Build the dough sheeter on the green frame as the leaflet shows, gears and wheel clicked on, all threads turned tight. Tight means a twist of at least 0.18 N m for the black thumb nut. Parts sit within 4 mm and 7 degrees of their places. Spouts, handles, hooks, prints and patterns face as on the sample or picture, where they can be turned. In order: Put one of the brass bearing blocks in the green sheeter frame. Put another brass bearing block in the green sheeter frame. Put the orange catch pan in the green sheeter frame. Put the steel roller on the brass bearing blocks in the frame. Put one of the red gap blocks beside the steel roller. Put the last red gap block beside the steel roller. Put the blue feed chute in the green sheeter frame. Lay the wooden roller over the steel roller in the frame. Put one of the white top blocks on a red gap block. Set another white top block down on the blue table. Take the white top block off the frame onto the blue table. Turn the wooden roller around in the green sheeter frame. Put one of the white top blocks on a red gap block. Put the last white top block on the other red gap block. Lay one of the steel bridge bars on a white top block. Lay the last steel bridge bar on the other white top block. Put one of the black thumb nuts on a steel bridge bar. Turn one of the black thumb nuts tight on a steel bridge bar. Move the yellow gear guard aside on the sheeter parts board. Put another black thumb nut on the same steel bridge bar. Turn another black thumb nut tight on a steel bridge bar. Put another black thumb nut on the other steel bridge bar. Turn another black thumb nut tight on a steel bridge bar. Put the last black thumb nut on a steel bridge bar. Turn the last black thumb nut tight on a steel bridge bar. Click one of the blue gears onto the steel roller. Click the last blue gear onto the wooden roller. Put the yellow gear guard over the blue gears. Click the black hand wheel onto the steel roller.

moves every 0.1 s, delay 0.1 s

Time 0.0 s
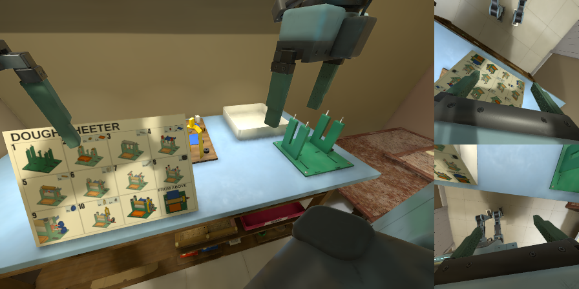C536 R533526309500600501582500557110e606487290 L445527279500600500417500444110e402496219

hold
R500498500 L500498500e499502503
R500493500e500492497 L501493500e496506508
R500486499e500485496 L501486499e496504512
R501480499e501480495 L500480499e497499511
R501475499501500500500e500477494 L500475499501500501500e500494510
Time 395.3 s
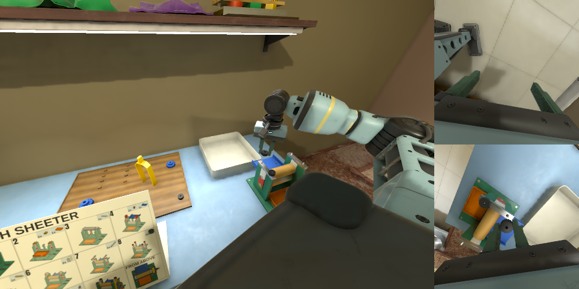C536 R550597369500600500408500539025e611551324 L436760181501600500417501444110e444630166

hold
hold
R500507501
R499514502
R499516502
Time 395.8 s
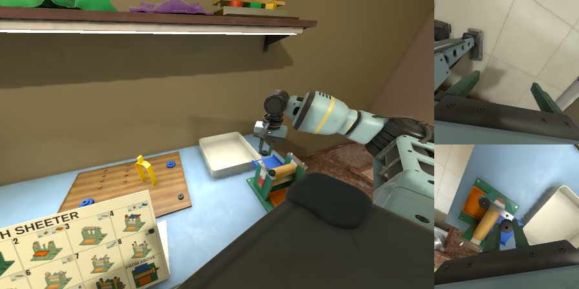C536 R550598370500600500408500539025e611551324 L436760181501600500417501444110e444630167

R500513501
R500508500500500501500
R500505500
hold
R500501500
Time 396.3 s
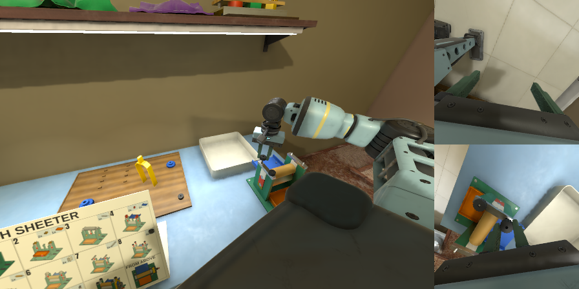C536 R550604370500600500408500539025e611552324 L436760181501600500417501444110e444630167

hold
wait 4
R500501500500499500500
R500503500
R500505499501499500500
R500505499
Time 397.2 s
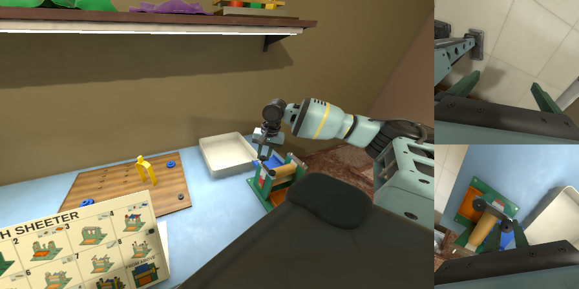C536 R550605370500600500408500539025e611552323 L436760181501600500417501444110e444630167

R500505500
R500506500
R500506500
R500506500
R500508500
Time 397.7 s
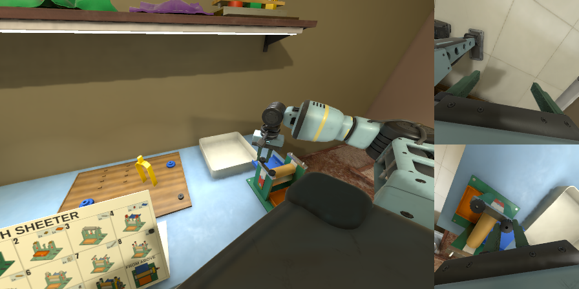C536 R550607370500600502408499538025e612553323 L436760181501600500417501444110e444630167

R500497500
hold
hold
hold
hold
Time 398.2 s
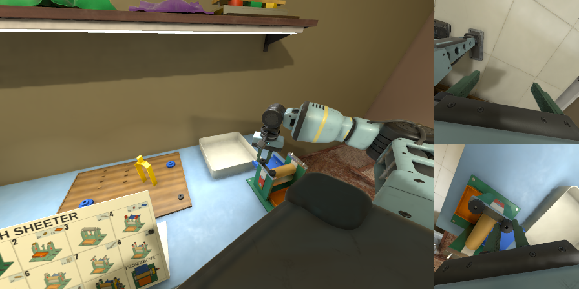C536 R550609370500600501408499538025e612553323 L436760181501600500417501444110e444629166

hold
R500502500499508499500
R500502499500523500500
R499502499500535500500
R500502499500539500500
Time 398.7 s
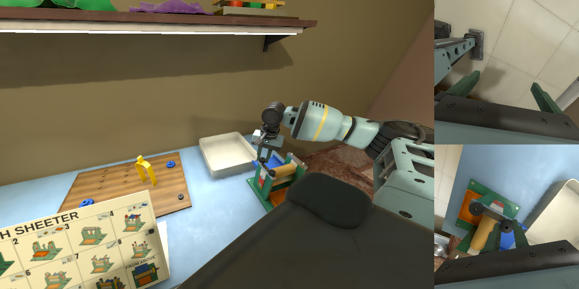C536 R550607370500600501415499552025e612553323 L436760181501600500417501444110e445630166

R500503499500539500500
R500502499500539500500
R500501499500539500500
R500501499499539501500
R500501499499539501500
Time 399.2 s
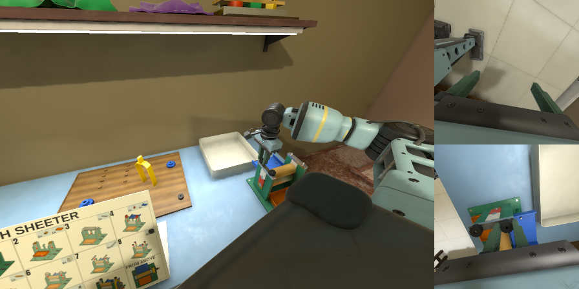C536 R550608370500600502473499596025e612553323 L436760181501600500417501444110e445630166

R500501499500539500500
R500501499500539500500
R500501499500539500500
R500502499499540500500
R499502498499540500500
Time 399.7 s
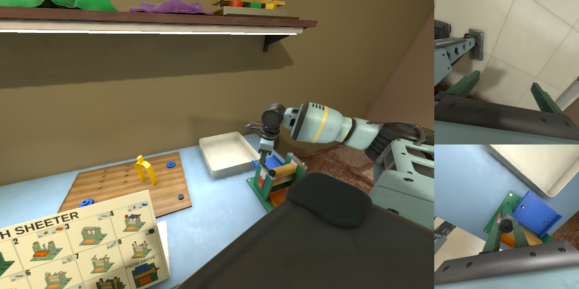C536 R550609370500600502552498586025e612554323 L436760181501600500417501444110e445630166

R499502499499539500500
R499502498500539500500
R499502498500539500500
R499502498500539501500
R499501498500539501500
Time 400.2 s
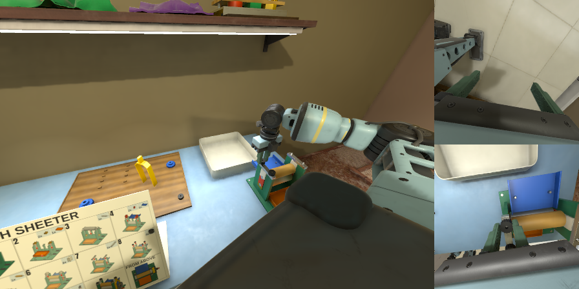C536 R550609371500600501594499534025e611554323 L436760181501600500417501444110e444630167

R499501498499539501500
R499501498499540501500
R499501498500540501500
R499502498500539501500
R499502498500539501500
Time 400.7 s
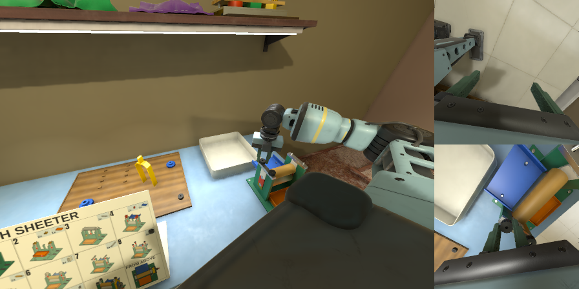C536 R550609370501600501592500461025e611554323 L436760181501600500417501444110e444630166

R499502498500539501500
R499501498500539501500
R499501498500539501500
R499502498500539501500
R499502498500539501500
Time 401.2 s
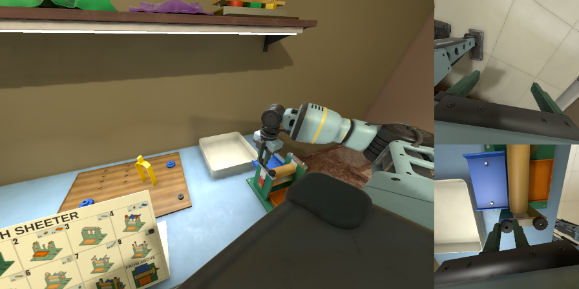C536 R551609370501600501541501409025e611555323 L436760181501600500417501444110e444630166

R499502498500526500500
R499502498500510500500
hold
hold
R500500500500500500500
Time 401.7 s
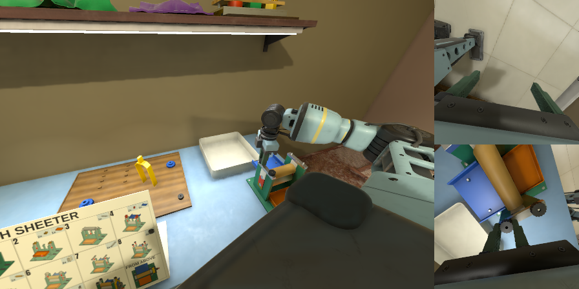C536 R551609370500600501503501400025e612555323 L436760181501600500417501444110e445630167

hold
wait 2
R499501499500478500510
R499501499500456500507
R499501499500449500500
R500500500500450500500
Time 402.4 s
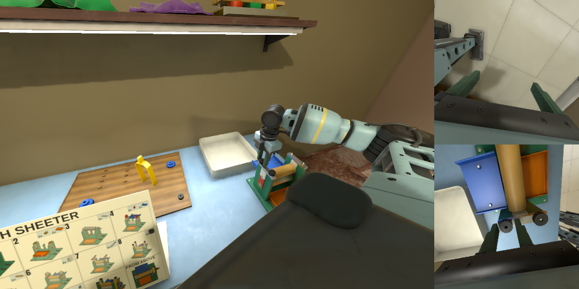C536 R550610370500600501544501410032e611555323 L436760181501600500417501444110e445630167

R500500500500450500500
R500500500500450500500
R500500500499450500500
R500501500499449500500
R500501500500449500500
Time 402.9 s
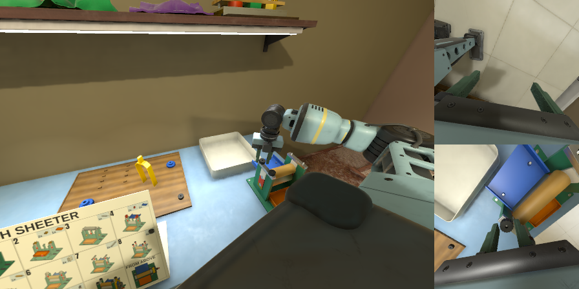C536 R550609370500600501599500483032e612555323 L436760181501600500417501444110e444630167

R500500500500450500500
R500500500500450500500
R500500500500449500500
R500500500500449499500e499497501
R500500500500450499500
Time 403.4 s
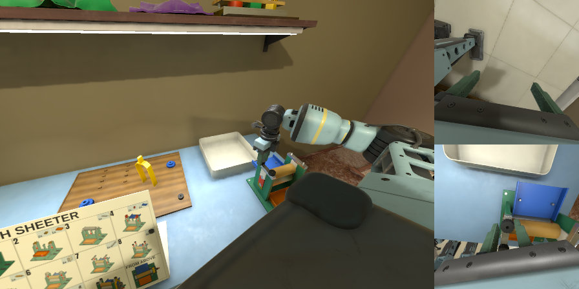C536 R550610370500600501570500571032e612556323 L436760181501600500417501444110e444630167

R500499500500450500500
R500501500500450500500
R500500500500449500500
R500500500500449500500
R500500500500450500500
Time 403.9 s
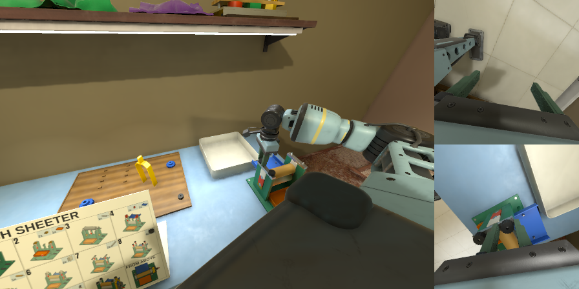C536 R550610370500600501482499598032e611555323 L436760181501600500417501444110e444630167

R500500500500450500500
R500500500500450500500
R500500500500457499487
R500500500500492499500
R500500500500529500500
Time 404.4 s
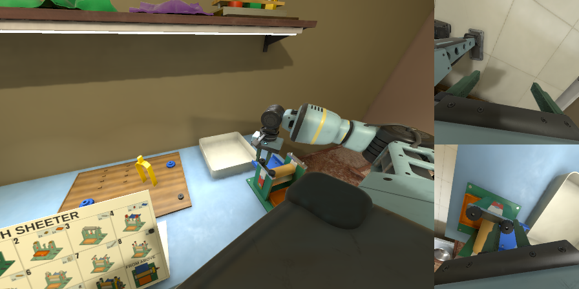C536 R550610370500600501416500554026e611556323 L436760181501600500417501444110e444630167

R500500500500547500500
R500500500500551500500
R500500500500551500500e501497500
R501500499500551500490
R501500499500550500500
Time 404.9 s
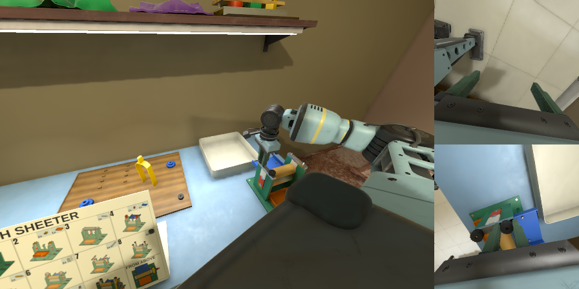C536 R550609370500600501497499600026e612555323 L437760180501600500417501444110e445629166

R501500499501550500500
R501500498501550500500
R501500498500551500500
R501500498500551500500
R500500497500550500500
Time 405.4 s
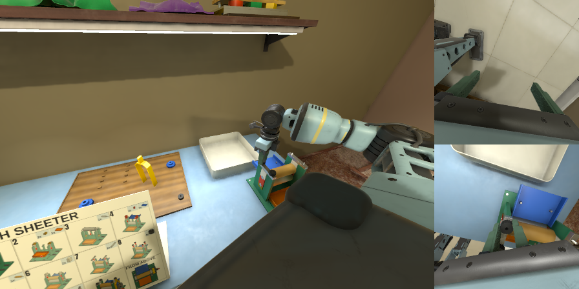C536 R550609370500600501574499567026e612555323 L436760180501600500417501444110e445629166

R500500497500550500500
R500500497500550500500
R500500497500550500500
R499500497500550500500
R499500497500550500500
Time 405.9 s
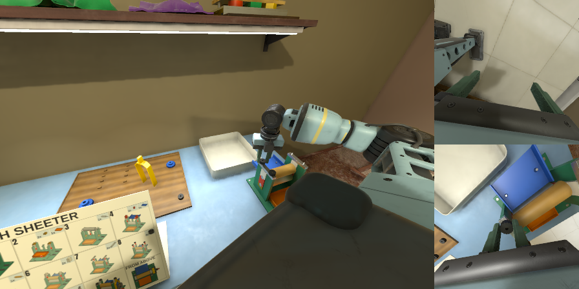C536 R551609370500600501598500479026e612556323 L436760180501600500417501444110e445629166

R499500497500550500500e500497500
R498500497500550500500
R498500497500550501500
R498500497500550501500
R497500498500547501500
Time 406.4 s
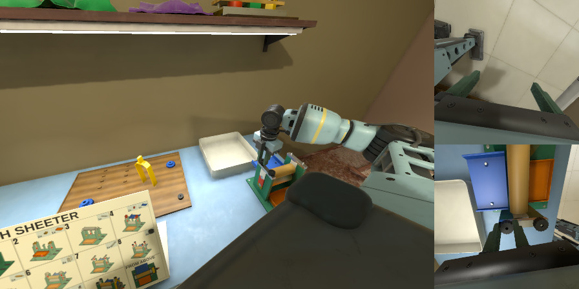C536 R551610371501600501539501408026e611555323 L436760181501600500417501444110e444630167

R497500498500529501500
R497500498500510501500
hold
hold
R500500500500500500500
hold
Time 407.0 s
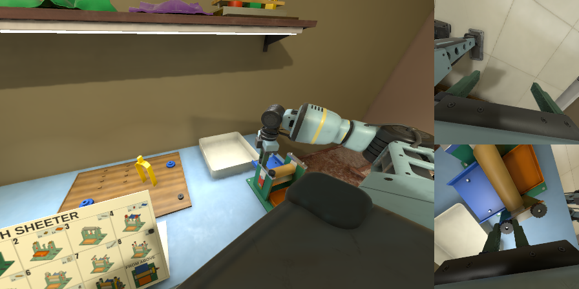C536 R551610370500600501504501400026e611555323 L436760181501600500417501444110e444630167

hold
hold
R498500499500477500510
R497500499500456500507
R498500499500450500500
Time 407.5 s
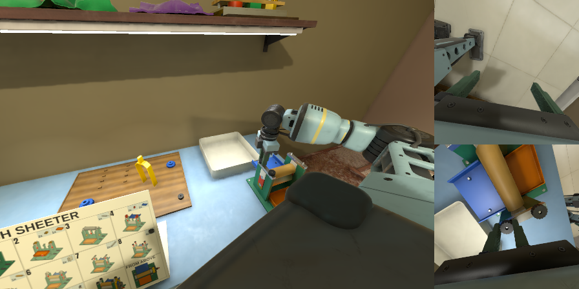C536 R551610371501600501517501401030e611556323 L436760181501600500417501444110e444630167

R499500500500450500500
R500500500500450500500
R500500500500450500500
R500500500500449500500
R500500500499449500500
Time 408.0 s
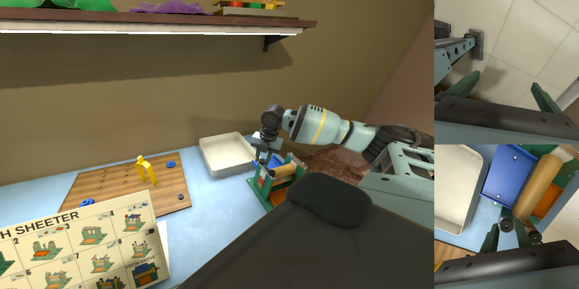C536 R550610370500600501590500456033e611556323 L436760181501600500417501444110e444630167

R501500500499450500500
R500500500500450500500
R500500500500450500500
R500500500500450500500
R500500500500450500500e500497500
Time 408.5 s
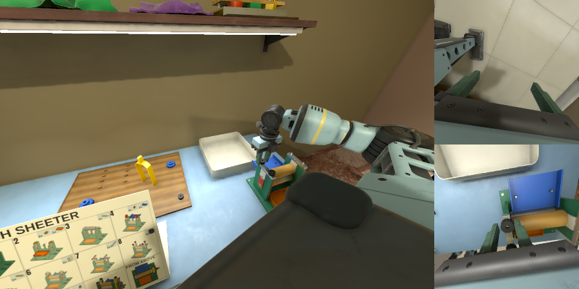C536 R550610370500600501587500549033e611556323 L436760181501600500417501444110e444630167

R500500500500449499500
R500499500500450500500
R500501500500450500500
R500500500500449500500
R500500500500449500500
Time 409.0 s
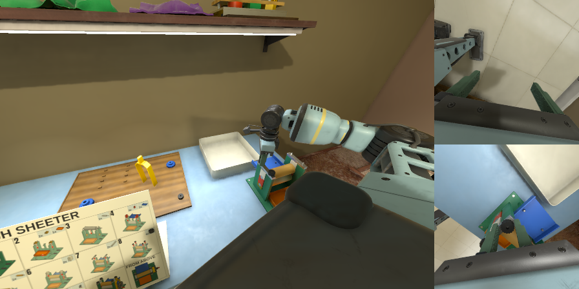C536 R550610370500600501511499599033e611556323 L436760181501600500417501444110e444630167

R500500500500450500500
R500500500500450500500
R500500500500450499500
R500500500500457499486
R500500500500492500500
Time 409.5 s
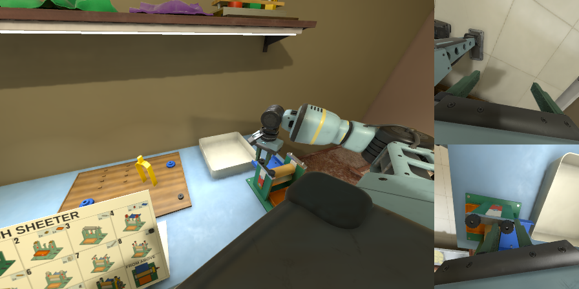C536 R550610370500600501425500567033e611556324 L436760181501600500417501444110e444630167

R500500500500529501500
R500500500500547500500
R500500500500551500500e501495500
R500500500501550500492
R501500499500550500500
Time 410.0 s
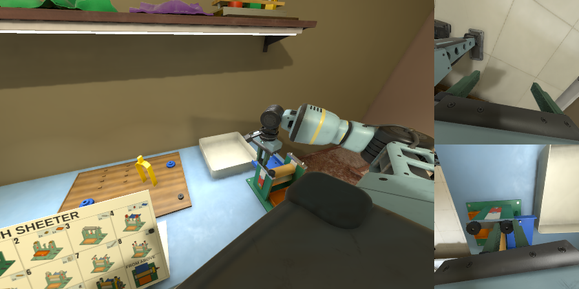C536 R550610370500600501469499595026e611555324 L436760181501600500417501444110e444630167

R501500499500551500500
R501500499500551500500
R501500498501550500500
R501500498501550500500
R500500498500551500500
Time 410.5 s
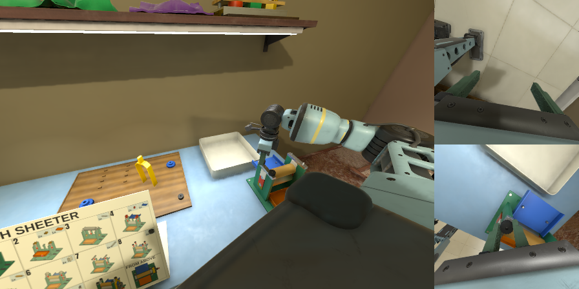C536 R550610371500600501551499586026e611555323 L436760181501600500417501444110e444630167

R500500497500551500500
R500500497500550500500
R500500497500550500500
R500500497500550500500
R499500497500550500500
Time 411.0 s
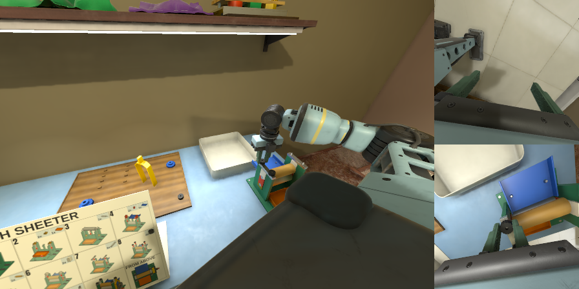C536 R550610371500600501600500507025e611556323 L436760181501600500417501444110e444630167

R499500497499550500500
R498500497500550501500
R498500497500550501500
R498500497500550501500
R498500497500550501500
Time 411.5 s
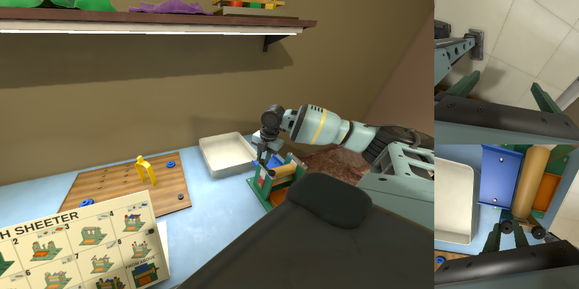C536 R551610371501600501563501423025e611556323 L436760181501600500417501444110e444630167

R497500498500547501500e500497500
R497500498500529501500
R497500498500510501500
hold
hold
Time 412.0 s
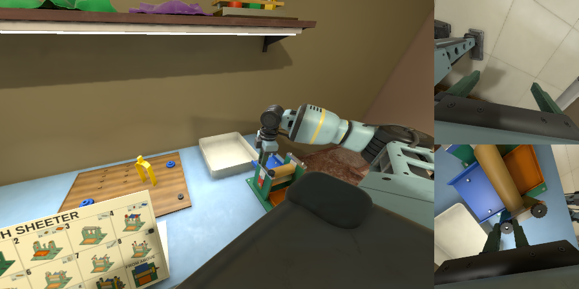C536 R550610371501600501504501400025e611556324 L436760181501600500417501444110e444630167

R500500500500500500500
hold
hold
hold
R498500499500478501510
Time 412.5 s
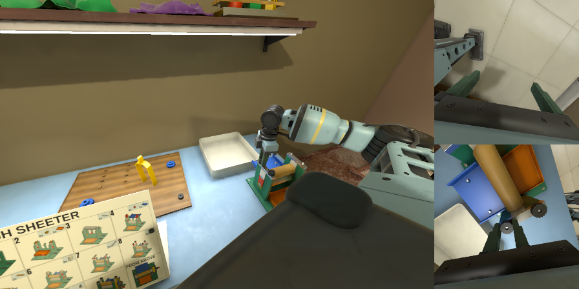C536 R551610371501600501503501400025e611556324 L436760181501600500417501444110e444630168

R497500499500458501507
R497500498500451501500
R497500498500449501500
R497500498499449500500
R499499499500449500500
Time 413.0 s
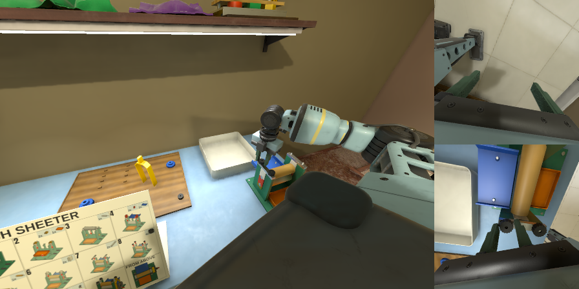C536 R550610370500600501573501432032e611556324 L436760181501600500417501444110e444630168

R501500500500449500500
R501500501500450500500
R500500501500450500500
R500500500500450500500
R500500500499450500500
